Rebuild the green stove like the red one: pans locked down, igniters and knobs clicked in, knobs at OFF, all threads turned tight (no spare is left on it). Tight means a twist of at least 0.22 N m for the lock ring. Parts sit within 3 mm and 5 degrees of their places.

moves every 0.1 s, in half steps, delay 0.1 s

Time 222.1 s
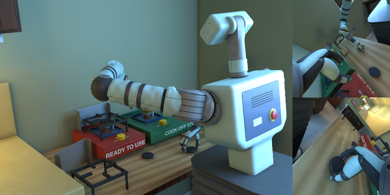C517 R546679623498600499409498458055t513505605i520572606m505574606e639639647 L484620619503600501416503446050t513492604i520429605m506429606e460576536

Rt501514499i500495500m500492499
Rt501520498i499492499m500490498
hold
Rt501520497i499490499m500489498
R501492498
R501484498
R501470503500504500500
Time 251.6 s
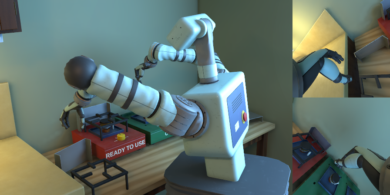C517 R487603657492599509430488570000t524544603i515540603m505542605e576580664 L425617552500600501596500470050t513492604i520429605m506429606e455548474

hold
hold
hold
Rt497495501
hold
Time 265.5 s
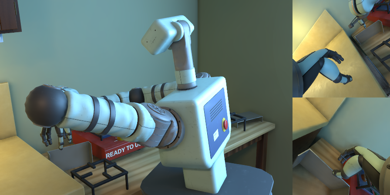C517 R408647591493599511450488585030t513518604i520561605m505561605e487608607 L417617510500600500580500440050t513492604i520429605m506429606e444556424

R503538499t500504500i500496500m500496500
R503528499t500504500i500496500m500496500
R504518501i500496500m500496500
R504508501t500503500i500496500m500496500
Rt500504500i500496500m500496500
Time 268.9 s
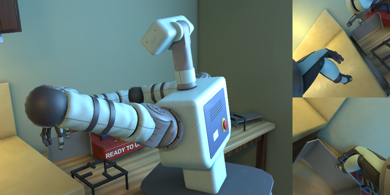C517 R408640591494599511450487586000t513536603i520545605m505544605e486604607 L417617511500600500580500440050t513492604i520429605m506429606e444556424

R503390499
R504394501
R504404501
R504418501
R504440501
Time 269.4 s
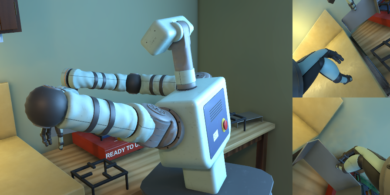C517 R408612591494599511450488586000t513536603i520545605m505544605e483589606 L417617510500600500580500440050t513492604i520429605m506429606e444556424

R504458501
R504476501
hold
hold
hold
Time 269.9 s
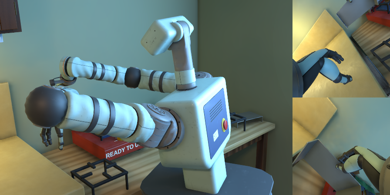C517 R408603591494599511450488586000t513536603i520545605m505544605e483584605 L417617510500600500580500440050t513492604i520429605m506429606e444556424

hold
hold
R504498501
hold
hold
hold
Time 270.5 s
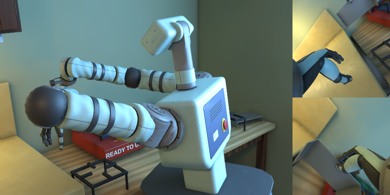C517 R407603591494599511450487586000t513536603i520545605m505544605e483584605 L417617510500600500580500440050t513492604i520429605m506429606e444556424

B499497500
B495488500
B489476500
B484464500
R518492510t506539470i494475485m498477483 B480455500
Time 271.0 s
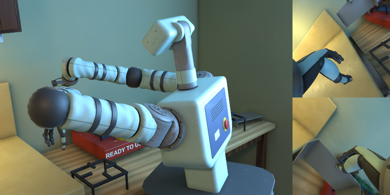C517 R410604593495599512450487586000t513536603i520545605m505544605e488584609 L420618513501600500580500440050t513492604i520429605m506429606e448556428

B478449500
B477445500
B476446500
B478450500
B481456500
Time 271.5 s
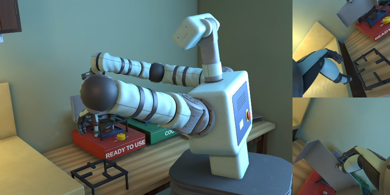C517 R436603615494599511450488586000t513536603i520545605m505544605e511584628 L446617534500600500580500440050t513492604i520429605m506429606e472556447

B485465500
B490477500
B495490500
hold
hold
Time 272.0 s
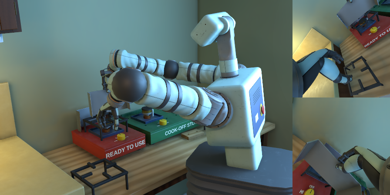C517 R451603627494599511450488586000t513536603i520545605m505544605e524584639 L460617546500600499580500440050t513492604i520429605m506429606e486556458

R501494496500500500500
R509494504
hold
hold
Rt505538471m498477483
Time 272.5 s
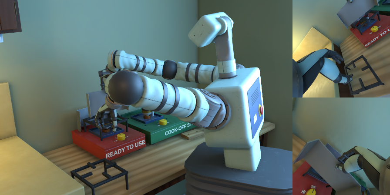C517 R449603625494599511450488586000t513536603i520545605m505544605e525584639 L459617545500600500580500440050t513492604i520429605m506429606e486556458

hold
hold
R508488506
R513482516
R520480531500498500500
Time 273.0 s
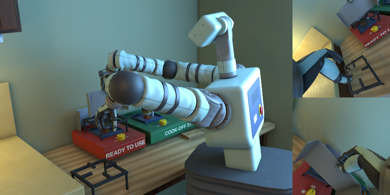C517 R449603625494599511450488586000t513536603i520545605m505544605e525584640 L459617544500600500580500440050t513492604i520429605m506429606e486556458

R528482544
R536484561500496500500
R544486578500496500500
R550490590500496500500
R553492596500496500500e555524564
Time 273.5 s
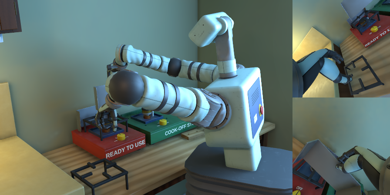C517 R457599639494599511448487584000t513536603i520545605m505544605e533584652 L459617545500600500580500440050t513492604i520429605m506429606e486556458

R555496598498496499500e559530559
R555500598498496499500
R553500596500496500500
R553502596500496500500
R553504596501494498500
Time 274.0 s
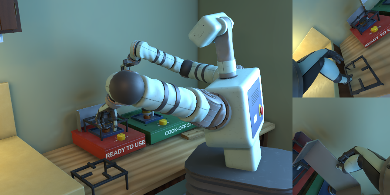C517 R471600667493599510444488582000t513536603i520545605m505544605e551590669 L459617545500600500580500440050t513492604i520429605m506429606e486556458

R554506595
R554506595500496500500
R551508595500496500500
R551512595502496501500
R552512594502496501500
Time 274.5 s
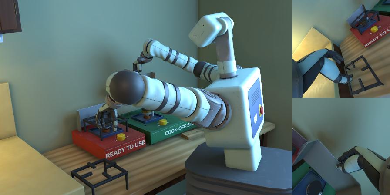C517 R486603694493599509440488579000t513536603i520545605m505544605e570594678 L459617545500600500580500440050t513492604i520429605m506429606e486556458

R552514594501496498500
R551518593501494498500
R551520593
R552522591502496501500
R550528590502494501500
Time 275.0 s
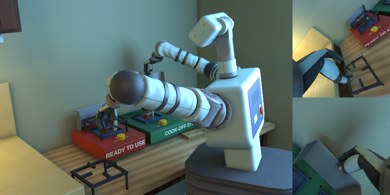C517 R500608720493599509437488576000t513536603i520545605m505544605e584596680 L459617545500600500580500440050t513492604i520429605m506429606e486556458

R548532589
R547540583500496500500
R544546578500494500500
R535552562
R525552541503498499500
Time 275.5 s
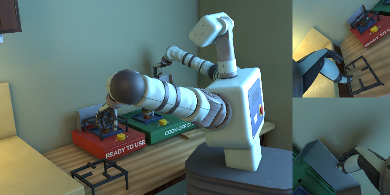C517 R513620745492599509433488573000t513536603i520545605m505544605e588600681 L459617545500600500580500440050t513492604i520429605m506429606e486556458

R513542521
R505528506
R501512498
R501500496t505538472i494475484m498477482
hold
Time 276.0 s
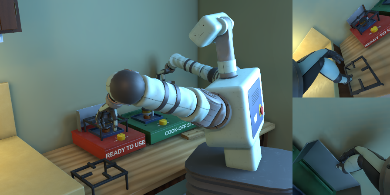C517 R517631752492599510432487572000t513536603i520545605m505544605e587603680 L459617545500600500580500440050t513492604i520429605m506429606e486556458

R501494496500498500500
hold
hold
hold
hold
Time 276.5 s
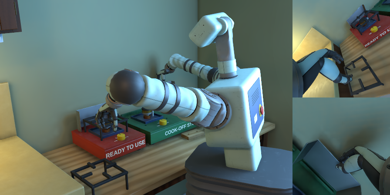C517 R517631752492599509431488572000t513536603i520545605m505544605e587604680 L459617545500600500580500440050t513492604i520429605m506429606e486556458

R502492494
R500492493
hold
hold
R510502492504504505500
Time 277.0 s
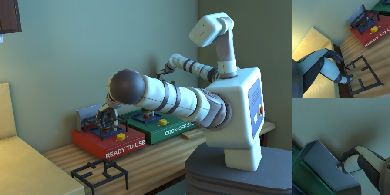C517 R517631752492599509431488572000t513536603i520545605m505544605e587604680 L459617545500600500580500440050t513492604i520429605m506429606e486556458

R518508488508506510500
R514508490506504509500
R506508495
R501512496
R499516497
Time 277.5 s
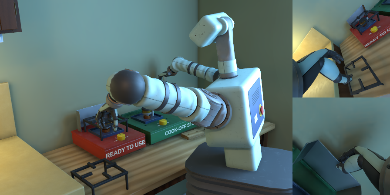C517 R519634751487598514434481573000t513536603i520545605m505544605e594606680 L459617545500600500580500440050t513492604i520429605m506429606e486556458

R501520498
R502514501
hold
hold
hold
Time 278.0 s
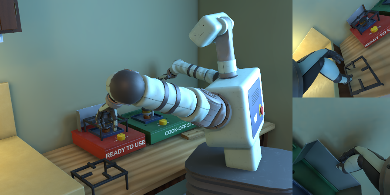C517 R518637751487598513434481573000t513536603i520545605m505544605e594608679 L459617545500600500580500440050t513492604i520429605m506429606e486556458

hold
Rt503531481i495481489m498482488
R502494497t500511495i499493497m500493496
Rt500499500i500501500m500501500
R502492497t500499500
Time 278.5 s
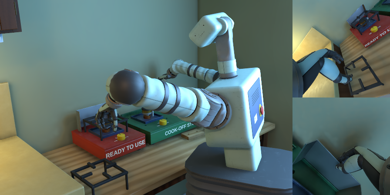C517 R518637751487598513434481573000t513534604i521545605m506545605e594608679 L459617545500600500580500440050t513492604i520429605m506429606e486556458

R502482497t500499500i499502500m499502500
R499466497t500499500i499502500m499502500
R499452497t500497499i500504499m500504499
R502446497
R502454497t500497500i500502500m500502500
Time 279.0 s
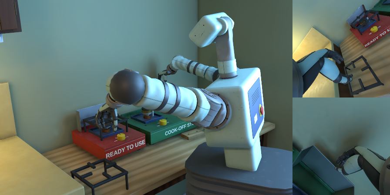C517 R518630751487598513434481573005t513532603i520549605m505549605e594605680 L459617545500600500580500440050t513492604i520429605m506429606e486556458

R502466497t500497501
R502482497i500500501
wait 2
Rm501501500
hold
R501496498
R501498498
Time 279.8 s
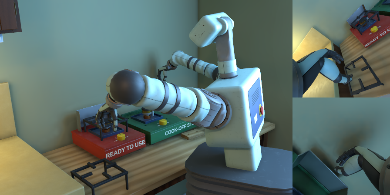C517 R519624750487598513434481573010t513528604i520550605m506551605e594602680 L459617545500600500580500440050t513492604i520429605m506429606e486556458

hold
hold
hold
R510486490500494500500t500494500i500506500m500506500
R519478479498488499500t500488500i500512500m500511500
R536478464498482496500t500484500i500517500m500516500
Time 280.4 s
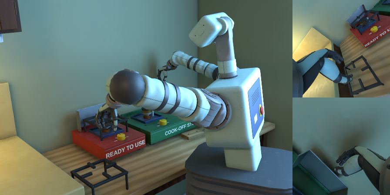C517 R519624750487598513433481572012t513527604i520551605m506552605e595602680 L459617545500600500580500440050t513492604i520429605m506429606e486556458

R552482448498474496500t500482500i500518500m500518500
R563488436496466495500t500481500i500518500m500518500
R569494431495464494500t500482500i500517500m499517500e584488483
R568498428495462494500e577496480
R568500428495462494500e572504476
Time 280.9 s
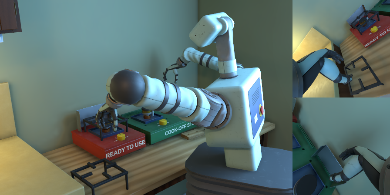C517 R533621736488599508416486553064t513502605i520578606m506578605e615598678 L459617545500600500580500440050t513492604i520429605m506429606e486556458

R570506426496462492500m500502500e566514475
R570508426497462493500e556526475
R570508429497462493500
R570512429496462492500
R570516429497462491500
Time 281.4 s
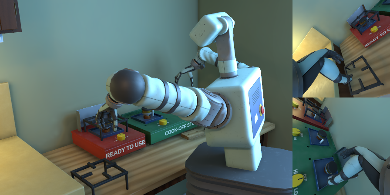C517 R551623716492600503402492520076t513495604i520584606m505584605e633603670 L459617545500600500580500440050t513492604i520429605m506429606e485556458

R568518428498462492500
R568522428498462492500
R567526430498462492500
R567530430500464493500
R566536431500464493500
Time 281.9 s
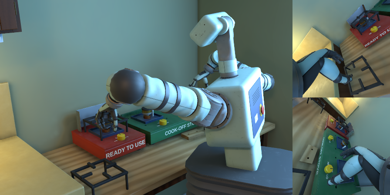C517 R570629697499600501401499485076t513495604i520584606m505584605e646610660 L459617545500600500580500440050t513492604i520429605m506429606e485556458

R565544433500462493500e536526454
R560552437500462493500e532528454
R547558449500468493500e523528460
R535558463502474494500e513528467
R522548479501482496500e503528478
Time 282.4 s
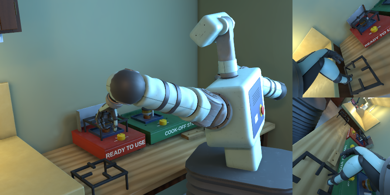C517 R586643680504600503412505453076t513495604i520584606m505584605e655618647 L459617545500600500580500440050t513492604i520429605m506429606e485556458

R510534490499488497500e496518492
R503516495
hold
R501498498
hold
hold
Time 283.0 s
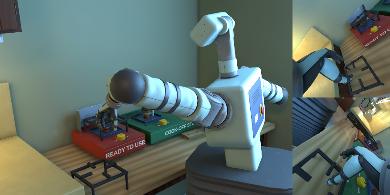C517 R589651677506600504417507445076t513495604i520584606m505584605e656622644 L459617545500600500580500440050t513492604i520429605m506429606e485556458

R501496498
R501504498t500506500i500496500m500495500
R503520499
R503532499500498500500m500495500
R501536498t500505500i500497500m500495500
R501532498t500505500i500497500m500495500
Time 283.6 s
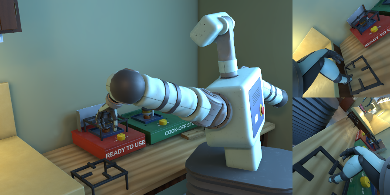C517 R589657677506600504418507444066t513501604i520580606m505579605e655625642 L459617545500600500580500440050t513492604i520429605m506429606e485556458

R501524498t500505500i500497500m500495500
R501512498t500505500i500497500m500495500
Rt500505500i500497500m500495500
R501498498t500505500i500497500m500495500
Rt500504500i500497500m500495500
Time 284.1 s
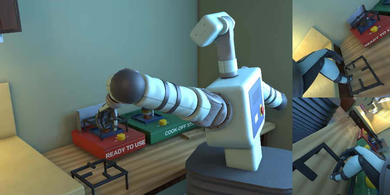C517 R589662677506600504418507444052t513508604i520575606m505571605e654629641 L459617545500600500580500440050t513492604i520429605m506429606e485556458

Rt500499500i500497500m500495500
Rt500499500i500497500m501500500
Ri500497500m500501500
Ri500496500
Ri500496500
Ri500496500
Rt500509499m500496499
Rt501526495i499488498m500487497
Rt503541487i498480496m500480494
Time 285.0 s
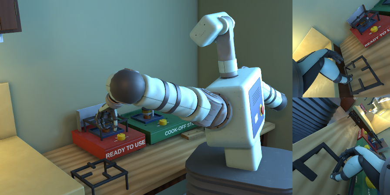C517 R589662677506600504418507444047t513509604i520569606m505569605e654629641 L459617545500600500580500440050t513492604i520429605m506429606e485556458

Rt504543484i498477495m499479493
Rt505544483i498475494m499477493
hold
Rt505544482m500476492
Re487524494
Re470552487
Re457564485
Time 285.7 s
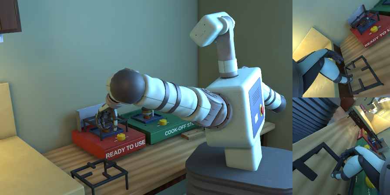C517 R589662677506600504418507444043t513511604i520567605m506567605e653631640 L459617545500600500580500440050t513492604i520429605m506429606e485556458

Re453560487
Re452552489
Re452544492
Re458536493
hold
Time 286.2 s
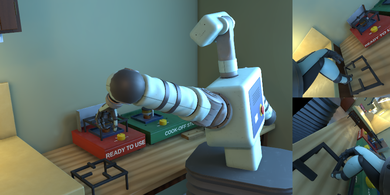C517 R589662677506600504418507444043t513511604i520567605m506567605e640646637 L459617545500600500580500440050t513492604i520429605m506429606e485556458

hold
hold
R501488498
R501476498
R501460498
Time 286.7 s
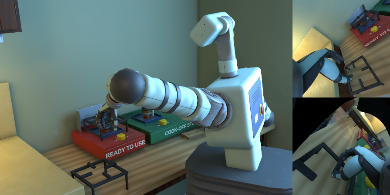C517 R589661677506600504418507444044t513511604i520567605m506567605e638648637 L459617545500600500580500440050t513492604i520429605m506429606e485556458

R501442496e534454528
R501422496e552426538
R499402497503502499500e553406543
R493394503503508499500e539404546
R485400511502514497500e516420547
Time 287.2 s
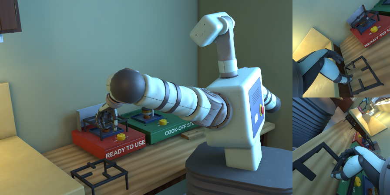C517 R588642678504600504417506445044t513511605i520567605m506567605e648633644 L459617545500600500580500440050t513492604i520429605m506429606e485556458

R465422527502524497500e487446551
R447442542502532497500e470464552
R442460550502536497500e462474549
R440470553502538497500
R440478553502538497500
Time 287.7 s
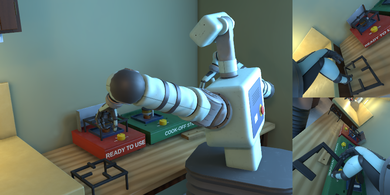C517 R576627688507600502405507469044t514511605i520567605m506567605e644619658 L459617545500600500580500440050t513492604i520429605m506429606e485556458

R442480553503536495500
R442482553503536495500e451482537
R442484553504538498500e448484534
R442488553504538498500
R444492554502536497500
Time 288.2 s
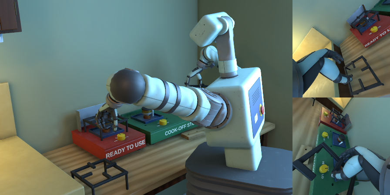C517 R560624704509600499400509504044t514511605i520567605m506567605e632614668 L459617545500600500580500440050t513492604i520429605m506429606e485556458

R444492554502536497500
R447494553502538497500
R448496552501538496500e443480524
R448500552501536496500
R448502552501536496500
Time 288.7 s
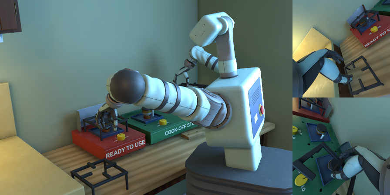C517 R545625720510599495408511538044t514511605i520567605m506567605e618608675 L459617545500600500580500440050t513492604i520429605m506429606e486556458

R451506551501536496500
R452512549501536498500
R454516546501536498500
R461522539499532497500
R471526529501526496500
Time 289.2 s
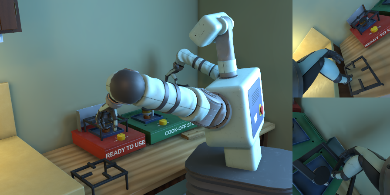C517 R531630735508599491426512567044t514511605i520567605m506567605e601606679 L459617545500600500580500440050t513492604i520429605m506429606e486556458

R484524516499520497500
R494520505499514497500
R498508499
hold
hold
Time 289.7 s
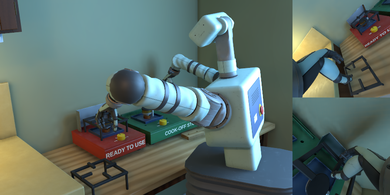C517 R528637739508599491436512576044t514511605i520567605m506567605e594608679 L459617545500600500580500440050t513492604i520429605m506429606e486556458

hold
hold
hold
R502490494
hold
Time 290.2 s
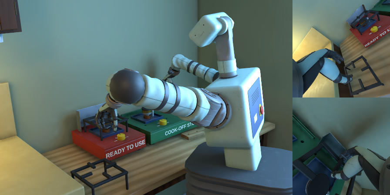C517 R528637739508599491436512576044t514511605i520567605m506567605e594608679 L459617545500600500580500440050t513492604i520429605m506429606e486556458

hold
hold
R502498497495500497500
R504506498492498497500
R504508498
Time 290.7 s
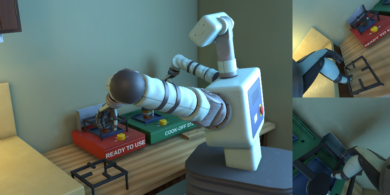C517 R528638739509599489436514576044t514511605i520567605m506567605e594608679 L459617545500600500580500440050t513492604i520429605m506429606e486556458

R502506497
R502504494t503545481i499476494
R502504494
R502504497
R502508497498500496500
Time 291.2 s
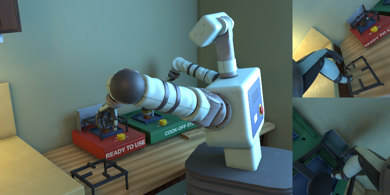C517 R528642739509599489436514575044t514511605i521567605m507567605e594610679 L459617545500600500580500440050t513492604i520429605m506429606e486556458

R502508494
R502504494497500498500
Ri497477494m497477493
hold
hold
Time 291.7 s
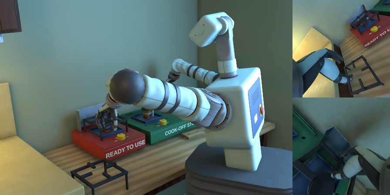C517 R528644739509599488436515575044t514511605i521567605m505567605e593611679 L459617545500600500580500440050t513492604i520429605m506429606e486556458

hold
R504498498498500499500t503536489i499482497m500483496
R504494498t501513498i500494499m500494499
Rt500499500i500501500m500501500
R502492497t500499500i500501500
R502478497t499499500i500501500m500501500
